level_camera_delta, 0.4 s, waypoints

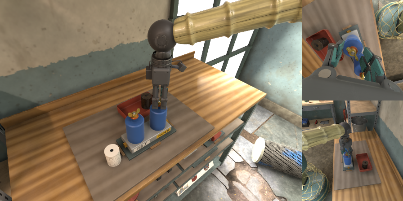R 37 399 471, 0 100 -1, -4 -1 -100, 56. Camera 593, 1 65 76, 100 -1 0

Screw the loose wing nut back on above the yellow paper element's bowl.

R499500499500431501460
